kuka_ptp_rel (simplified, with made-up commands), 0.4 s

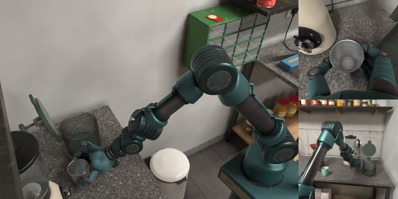R joints 30 35 110 0 -17 90, 650 -362 55, 69 -39 -61, -49 -87 0, 68, tips 0 -47 144, 35 36 147, 12 40 147, -12 39 147, -35 33 146. Camera 764 230 896, -44 -61 -67, -81 59 -1

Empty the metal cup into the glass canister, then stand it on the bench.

PTP_REL {A1 0.18, A2 -5.70, A3 3.49, A4 -0.29, A5 4.60, A6 0.04}
GRIP(96.6)
SET_thumb({thumb_x 0.0, thumb_y -8.7, thumb_z 0.1})
SET_index({index_x 0.0, index_y 11.2, index_z 0.2})
SET_middle({middle_x 0.0, middle_y 8.6, middle_z -0.5})
SET_ring({ring_x 0.0, ring_y 10.6, ring_z 0.2})
SET_little({little_x 0.0, little_y 13.7, little_z 0.2})
